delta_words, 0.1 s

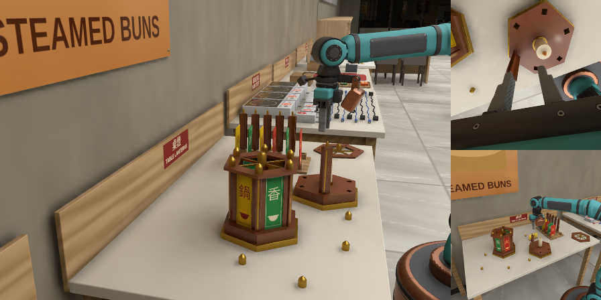R 301 332 1326, 0 100 0, 46 0 89, 36. Camera 580, 0 29 96, 100 0 0

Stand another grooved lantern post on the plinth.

R left 4 up 7 away 48 cw 20 open 2
